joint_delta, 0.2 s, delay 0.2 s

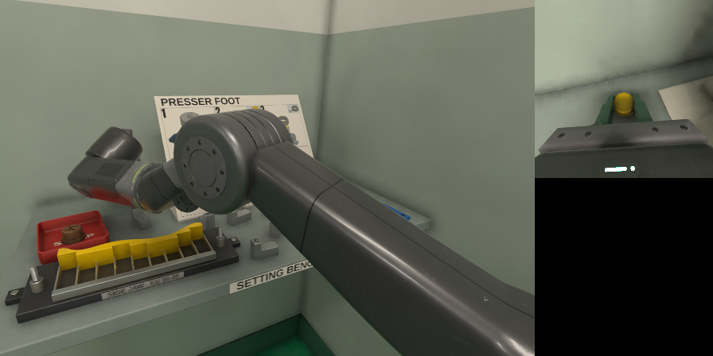R joints -22 78 21 -36 46 -128, 948 203 21, 71 -17 -68, -23 -97 0, 32. Torso joints 371. Camera 166 295 331, 78 -52 -34, -54 -84 3

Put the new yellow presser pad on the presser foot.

R499482530490488512468
